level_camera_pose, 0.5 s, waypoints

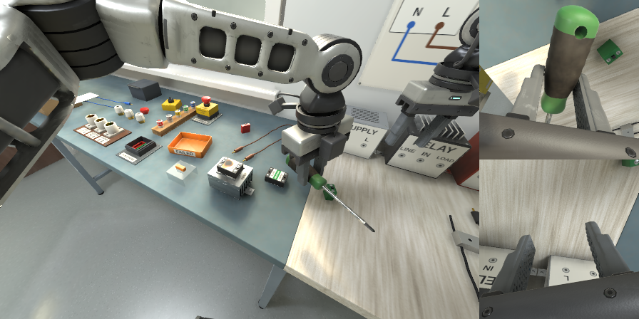R 378 229 319, 0 100 0, -99 0 11, 54. L 147 264 246, 17 99 -1, 88 -15 45, 31. Base. Head 6 42. Camera 398, 0 67 74, 100 0 0
R594557330500600500401500511054 L537566311517599499588485545031 B500500500 E500500

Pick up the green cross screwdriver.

R571546325474597503404474510054 L525557315542591496581461457000
